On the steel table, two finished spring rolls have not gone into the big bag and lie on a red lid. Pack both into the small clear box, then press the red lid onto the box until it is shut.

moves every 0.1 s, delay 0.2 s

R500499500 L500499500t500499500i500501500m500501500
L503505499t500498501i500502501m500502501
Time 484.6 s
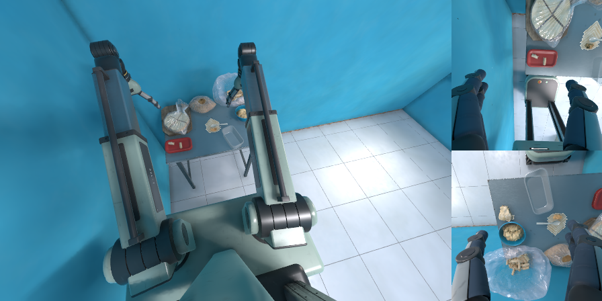C559 R523635411500600500403500476126t500425646i512574647m488574647e526580386 L405622382500600500597500524126t500575645i512426647m488426647e413568359

L508514499t500494502i500504502m500504502
L516528498500501501500t500489500i500511500m500511500
L524541498500502501500t500490499
L529553498500502502500t500492499i500508499m500508499
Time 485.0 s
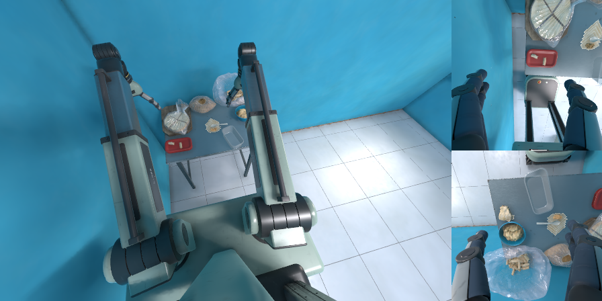C559 R523635411500600500403500476126t500425646i512574647m488574647e526580386 L407626381500600500597500524121t500569647i512431648m488431648e415571359

L533560497499502502500t500494499i500509499m500509499
L533563497499502502500t500494499i500510499m500510499
L534564497499503502500t500494499i500510499m500510499
L532565497t500493500i500511500m500511500
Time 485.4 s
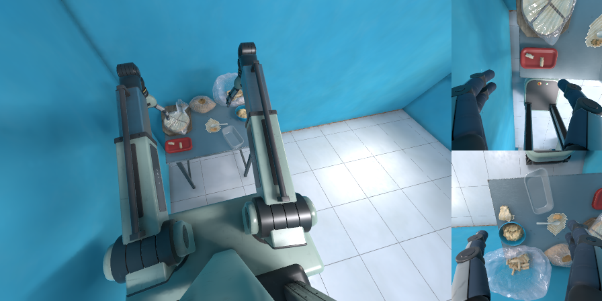C559 R523635411500600500403500476126t500425646i512574647m488574647e526580386 L417644381497600499598503521098t500559646i512444647m488444647e425587358

L531566497500502501500t500493500i500513500m500513500
L527564497500502501500t500492500i500513500m500513500
L522559498500502501500t500492500i500512500m500512500
L515548499500502501500t500492500i500512500m500512500
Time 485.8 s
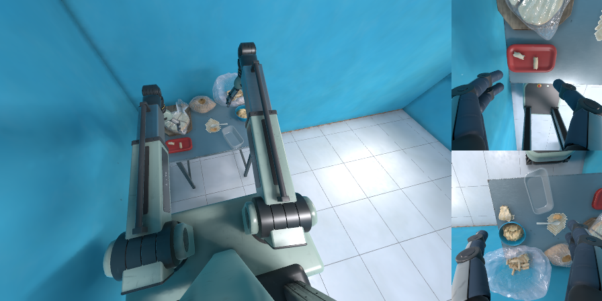C559 R523635411500600500403500476126t500425646i512574647m488574647e526580386 L427666380496600499598504519076t500551645i512458646m488458646e434605356

L508536499t500492500i500512500m500512500
L503523499t500492500i500512500m500512500
L501514499t500488500i500505500m500505500
L500507500t500488500i500505500m500505500
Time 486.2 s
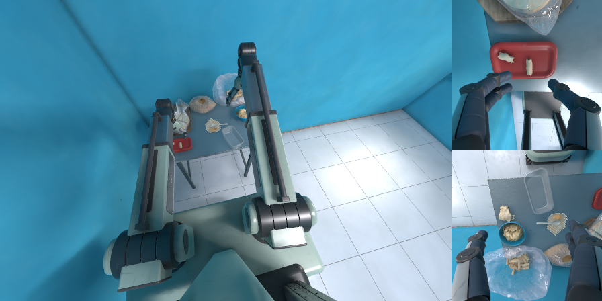C559 R523635411500600500403500476126t500425646i512574647m488574647e526580386 L430680380495600498598505517053t500541645i512471647m488471647e438616356

L500504500t500488500
Lt500499500
Lt500497499i500505499m500505499
Lt500498500i500501500m500501500
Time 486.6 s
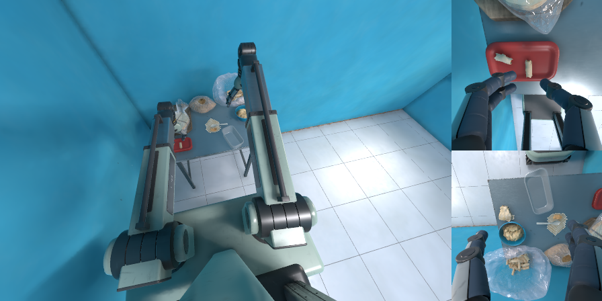C559 R523635411500600500403500476126t500425646i512574647m488574647e526580386 L430682380495600499598505517037t500530645i512476646m488476646e438618356

Lt500494499i500502499m500502499
Lt500496500i500498500m500498500
Lt500499500i500501500m500501500
Lt500496499i500503499m500503499
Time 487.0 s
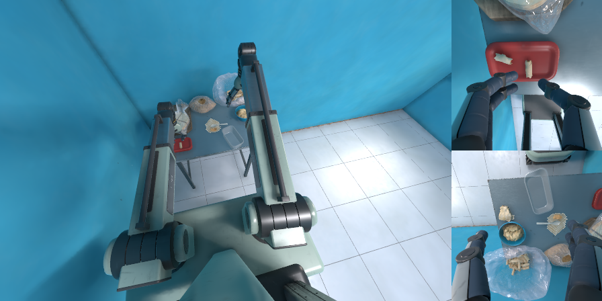C559 R523635411500600500403500476126t500425646i512574647m488574647e526580386 L430682380495600499598505517031t500525645i512478646m488478646e438618356

Lt500500501i500499501m500499501
hold
Lt500501501i500497501m500497501
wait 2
L500508500500498501500t500499500i500501500m500501500
L501517500500495501500t500495499i500504499m500504499
L501528501500492501500t500495500i500505500m500505500
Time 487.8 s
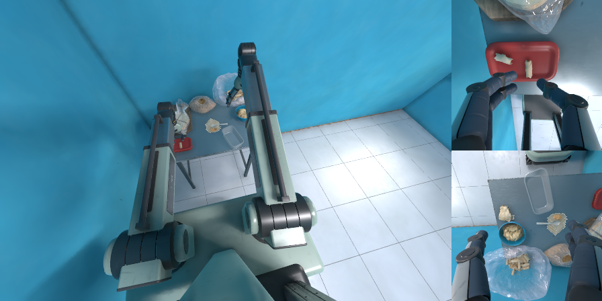C559 R523635411500600500403500476126t500425646i512574647m488574647e526580386 L430682380495600499598505517032t500525646i512476647m488476647e438618356

L501532501501490500500t500497499i500502499m500502499
L500530501501491500500t500498500i500502500m500502500
L500523500t500497500i500502500m500502500
L500515500500497500500t500501500i500499500m500499500
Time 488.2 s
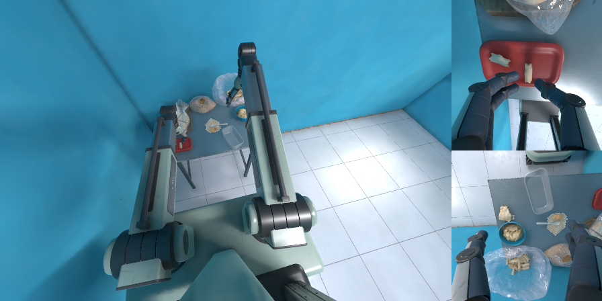C559 R523635411500600500403500476126t500425646i512574647m488574647e526580386 L431690380494600498597506525024t500521645i512480646m488480646e438626357

L500509500t500497500i500502500m500502500
Lt500501500i500500501m500500501
L500501500
hold
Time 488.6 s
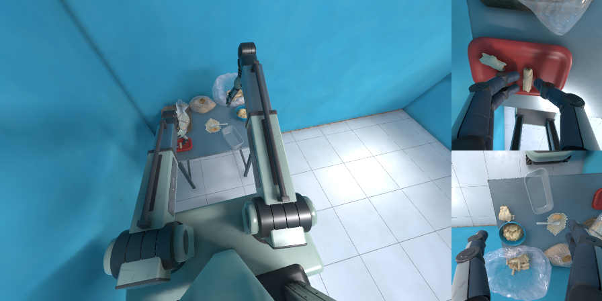C559 R523635411500600500403500476126t500425646i512574647m488574647e526580386 L431696380494600498595506529021t500519645i512481646m488481646e438630357

hold
Lt500496500i500506499m500506499
hold
Lt500496500i500506499m500506499
Lt500496500i500505500m500505500
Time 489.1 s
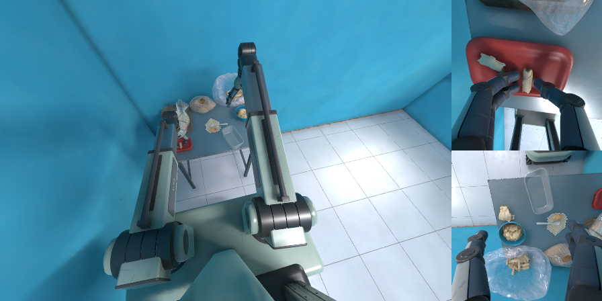C559 R523635411500600500403500476126t500425646i512574647m488574647e526580386 L431696380494600498595506529018t500518645i512483647m488483647e438630357

Lt500501500i500505500m500505500
Lt500498500i500501500m500501500
Lt500497499i500501499m500501499
Lt500494498i500501499m500501499
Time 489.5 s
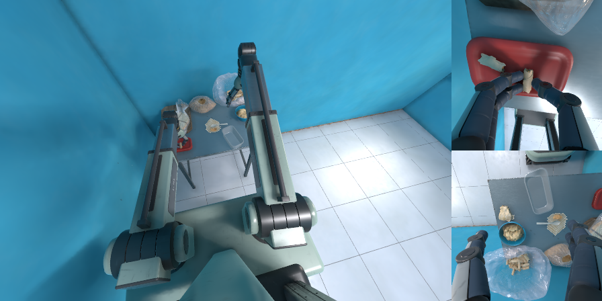C559 R523635411500600500403500476126t500425646i512574647m488574647e526580386 L431696380494600498595506529012t500517646i512488647m488488647e438630357

Li500502499m500502499
Lt500496499i500503499
Lm500503499
hold
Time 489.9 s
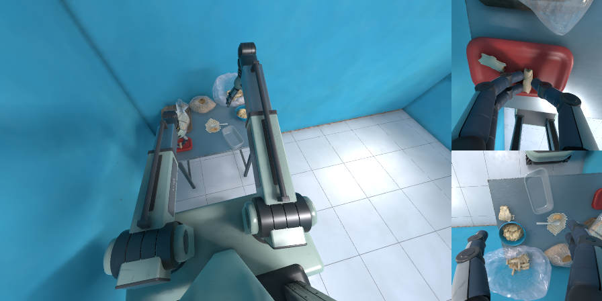C559 R523635411500600500403500476126t500425646i512574647m488574647e526580386 L431696380494600498595506529011t500515645i512487647m488487647e438630357

hold
R507499500 L500492500
R516498500 L501483500500502500500
R530497500 L505469501500508500500
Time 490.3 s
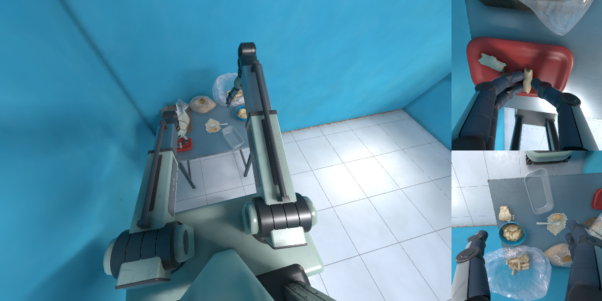C559 R523635411500600500403500476126t500425646i512574647m488574647e526580386 L431696380494600498595506529011t500515645i512487647m488487646e438630357

R541496499 L511459502500515500500
R551495500 L522456504500521499500
R556495500 L533460506500523499500
R556495500 L543469508499524499500
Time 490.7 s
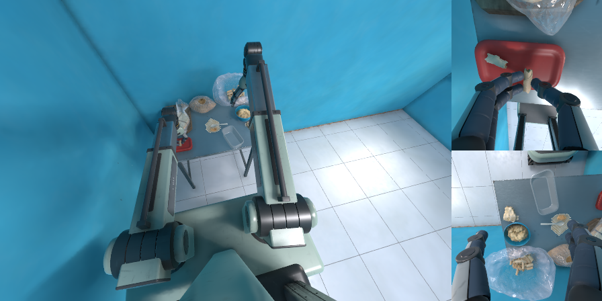C559 R533635411500600500403500476126t500425646i512574647m488574647e536579386 L433686381494600499598506520011t500515645i512487647m488487646e441620357

R551495500 L550478510499524499500
R541496500 L554487511499524499500
R531496500 L555493511499524499500
R518498500 L556497511500524499500
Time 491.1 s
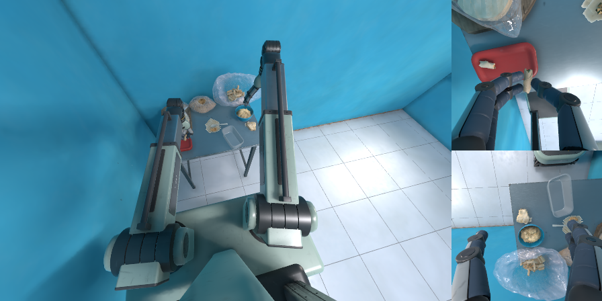C559 R550633411500600500403500476126t500425646i512574647m488574647e550578387 L446677384495600500600505493011t500515645i512487646m488487646e452614359

R509498499 L556499511500524498500
L556500511500524498500
L555500511499524498500
L556499512499524499500
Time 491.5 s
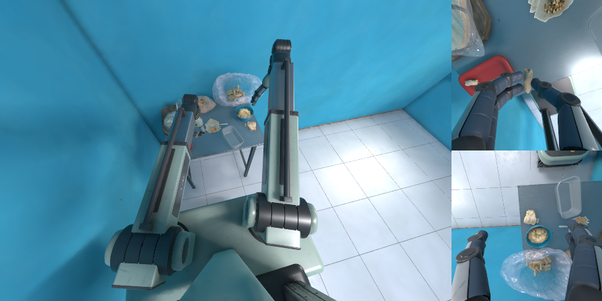C559 R556633411500600500403500476126t500425646i512574647m488574647e553577387 L464676387496600500594504466011t500515645i512487646m488487646e467613363

L556499512499524499500
L556499511500524499500
L556499511500525498500
L556500511500524498500
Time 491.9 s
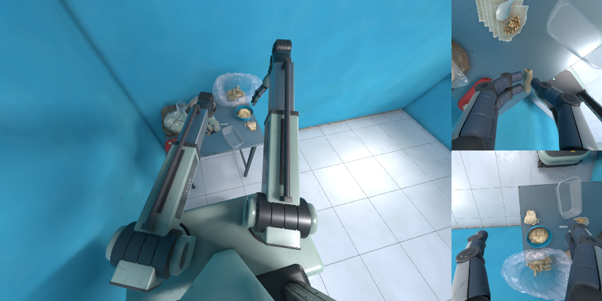C559 R557633411500600500403500476126t500425646i512574647m488574647e553577387 L483676391497600500582503442011t500515645i512487646m488487646e481613367

L555501511500524498500
L550504510500522499500
L543507509500520499500
L531510506500515499500
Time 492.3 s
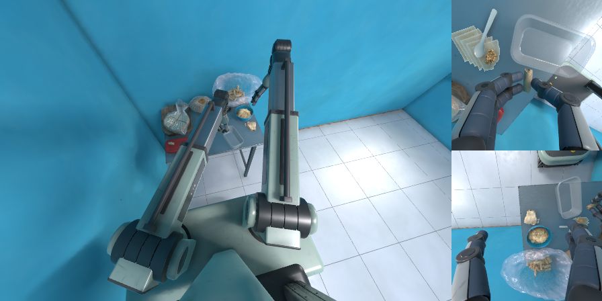C559 R556633411500600500403500476126t500425646i512574647m488574647e553577387 L501676395499600501563501422011t500515645i512487646m488487646e496614371

L519511504500510499500
L509510501
L503507500
L501504500
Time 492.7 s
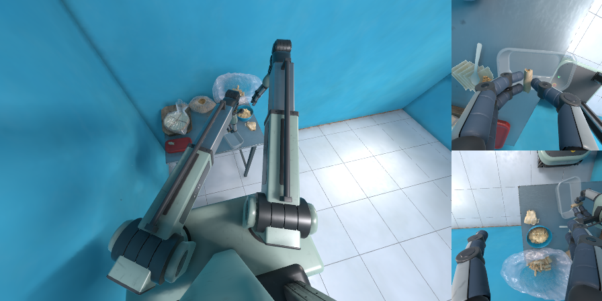C559 R556633411500600500403500476126t500425646i512574647m488574647e553577387 L511680397499600501549501413011t500515645i512487646m488487646e503617374

hold
hold
L499500500
hold
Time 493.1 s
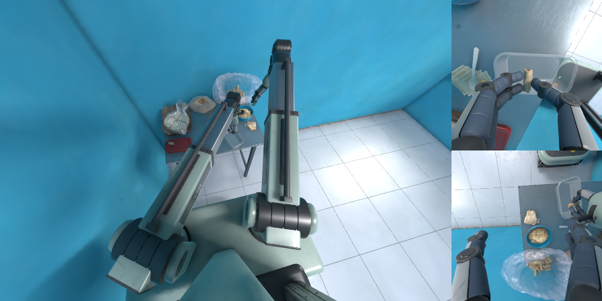C559 R556633411500600500403500476126t500425646i512574647m488574647e553577387 L511681398500600501549501413011t500515645i512487646m488487646e503618374

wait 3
R499498500
hold
hold
L500508499
L499517499499500500500
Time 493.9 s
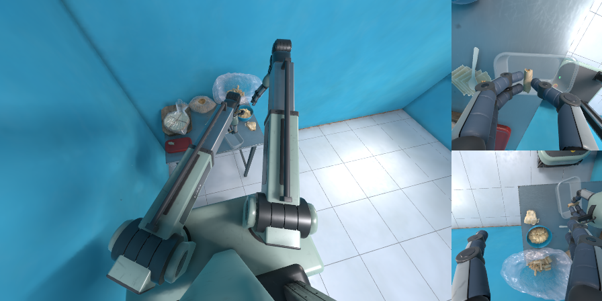C559 R556633411500600500403500476126t500425646i512574647m488574647e553577387 L511681398500600501549501413011t500515645i512487646m488487646e503618374

L499530499
L499537500
L499537500
L499532500
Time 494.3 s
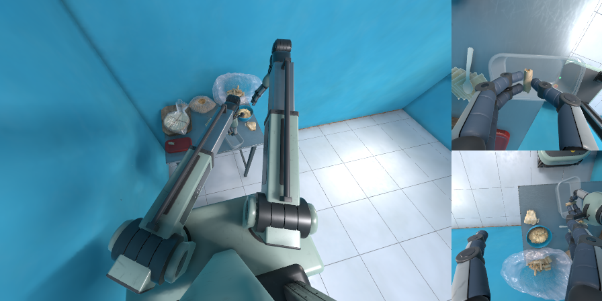C559 R556633411500600500403500476126t500425646i512574647m488574647e553577387 L511691397500600500549500413011t500515645i512487646m488487646e503625374

L499523499
L500515499t500498499i500502499m500502499
Lt500499500i500501500m500501500
L500503500t500501500i500499500m500499500
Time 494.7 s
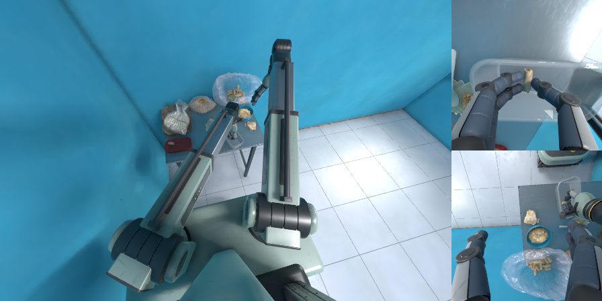C559 R556633411500600500403500476126t500425646i512574647m488574647e553577387 L511698397500600500549500413011t500515645i512487646m488487646e503632374

Lt500503500i500496500m500496500
Lt500503500
hold
Li500498500m500498500
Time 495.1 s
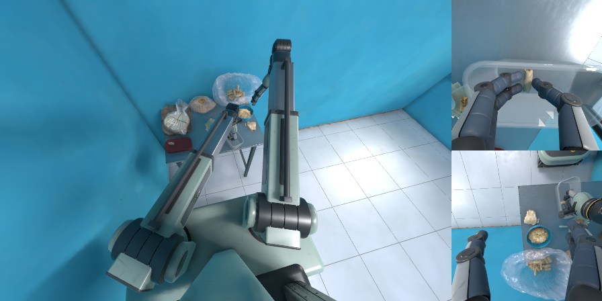C559 R556633411500600500403500476126t500425646i512574647m488574647e553577387 L511699397500600500549500413016t500518646i512485646m488485646e503633375

hold
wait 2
L500489500
L499478499i500499500m500499500
L498461499
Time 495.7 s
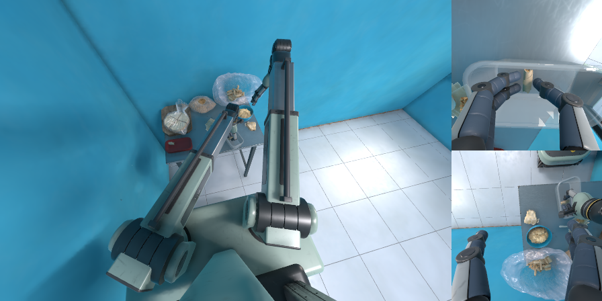C559 R556633411500600500403500476126t500425646i512574647m488574647e553577387 L511699397500600500549500413019t500519646i512483646m488483646e503633375

L493449498500501500500t500501500i500499500m500499500
L480445497500504500500
L465450495500508501500t500501500i500499500m500499500
L449465493499511501500
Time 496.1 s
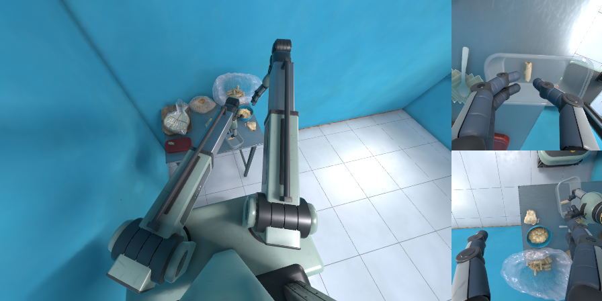C559 R556633411500600500403500476126t500425646i512574647m488574647e553577387 L509685397500600500547500412020t500519646i512482647m488482646e501621374

L438480491499512502500t500502500i500498500m500498500
L432491490499512502500
L429496489499512502500i500498500m500498500
L429498489499512502500
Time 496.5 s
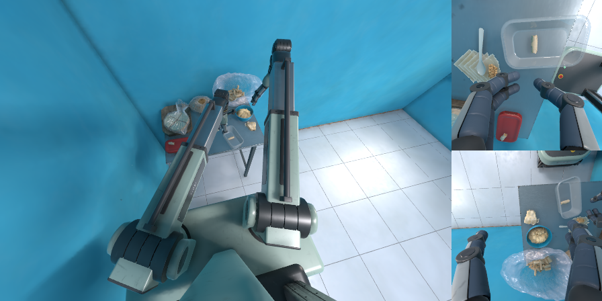C559 R556633411500600500403500476126t500425646i512574647m488574647e553577387 L491676395498600499536500407023t500521646i512480647m488480647e486614371

L429499489500513502500t500501500
L429500490500513502500i500499500m500499500
L429500490500513502500t500502500i500498500m500498500
L429499490499512502500
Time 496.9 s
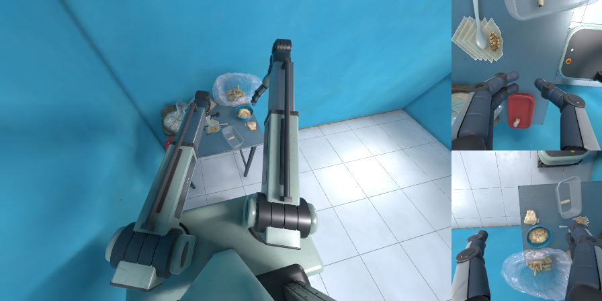C559 R556633411500600500403500476126t500425646i512574647m488574647e553577387 L468676391497600499522500403026t500522646i512479647m488479647e468613366

L429499489499512503500
L429499489499512503500
L430500489499512503500t500501500i500499500m500499500
L430501489500512502500
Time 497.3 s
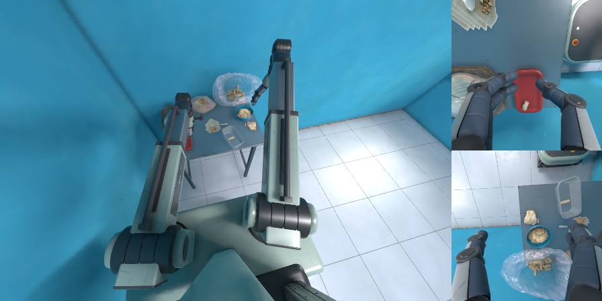C559 R556633411500600500403500476126t500425646i512574647m488574647e553577387 L445676388494600499509500400029t500523646i512478647m488478647e450613363

L432503490500512502500t500502500i500499500m500499500
L439509491500511502500i500499500m500499500
L451516493499510502500
L468519495499507502500
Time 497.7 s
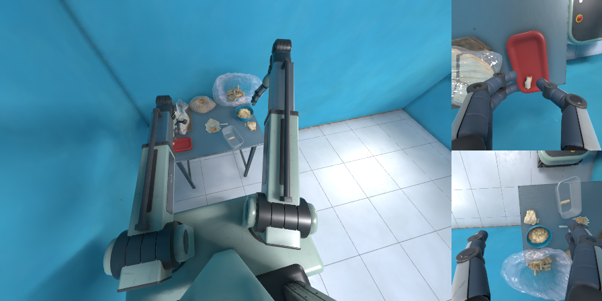C559 R556633411500600500403500476126t500425646i512574647m488574647e553577387 L424677384492600500495500400031t500525646i512477647m488477647e433614360

L483518497500505501500
L494513498
L498509499
L499505500
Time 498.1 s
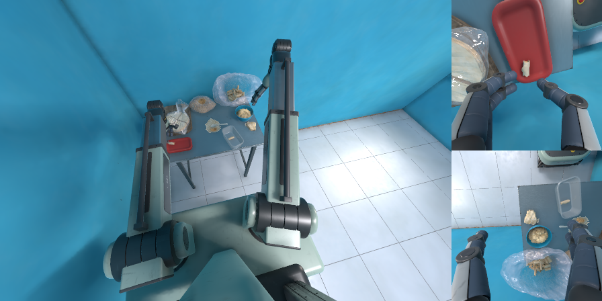C559 R556633411500600500403500476126t500425646i512574647m488574647e553577387 L415683383491600500488499401032t500525646i512476647m488476647e427619359

hold
L500501500
hold
hold
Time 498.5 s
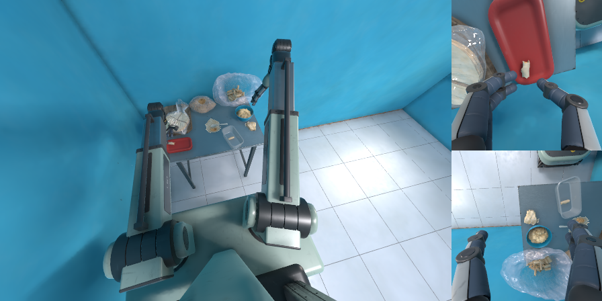C559 R556633411500600500403500476126t500425646i512574647m488574647e553577387 L415685383491600500488499401032t500525646i512476647m488476647e427621359

L502507500t500497499i500502499m500502499
L503515500t500493498i500504499m500504499
L503523500500499501500t500498500i500501500m500501500
L502524501t500496499i500503500m500503500
L501520500t500499501
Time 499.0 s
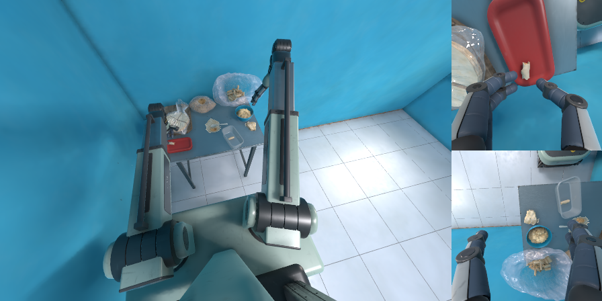C559 R556633411500600500403500476126t500425646i512574647m488574647e553577387 L416689383491600500488499401025t500521645i512479646m488479646e428624359

L501515500t500498500i500501500m500501500
L500508499t500500501i500501501m500501501
L500504497t500498499i500502500m500502500
L500502497t500501500i500499500m500499500
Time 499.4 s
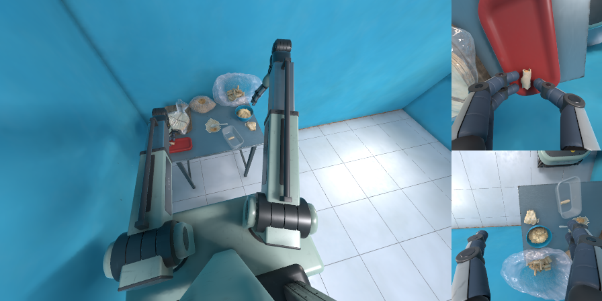C559 R556633411500600500403500476126t500425646i512574647m488574647e553577387 L416694383490600500489499401023t500520645i512480646m488480646e428629359

L499502496t500501500i500501500m500501500
hold
hold
L500500500
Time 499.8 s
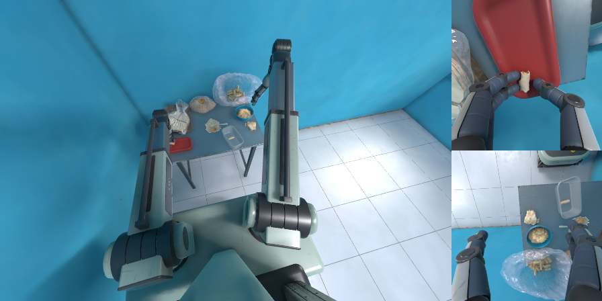C559 R556633411500600500403500476126t500425646i512574647m488574647e553577387 L416695382490600500489499401023t500520645i512480647m488480646e428630358

L500500500
hold
hold
hold
